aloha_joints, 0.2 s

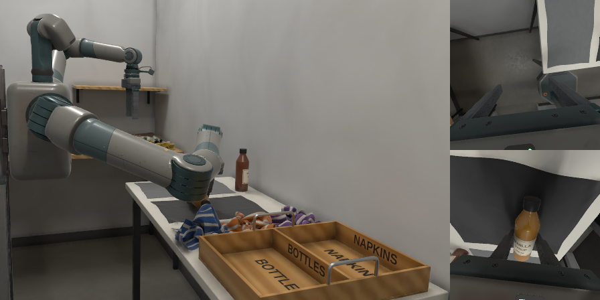R joints 67 45 -67 116 -93 79 -22, 542 -123 35, 1 42 -91, -100 3 0, 54. L joints -6 124 17 119 124 -82 33, 423 429 280, 0 0 -100, 0 -100 0, 128. Torso joints 609. Base. Camera 32 -1506 445, 40 90 -16, 92 -40 4
[-0.101, 2.160, 0.302, 2.071, 2.168, -1.437, 0.581, 1.00, 1.164, 0.785, -1.175, 2.017, -1.629, 1.376, -0.387, 0.43, 0.609, 0.000, 0.000, 0.000]

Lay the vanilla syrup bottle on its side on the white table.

[-0.100, 2.159, 0.301, 2.072, 2.168, -1.437, 0.582, 1.00, 1.160, 0.787, -1.175, 2.018, -1.631, 1.372, -0.390, 0.39, 0.609, 0.000, 0.000, 0.001]
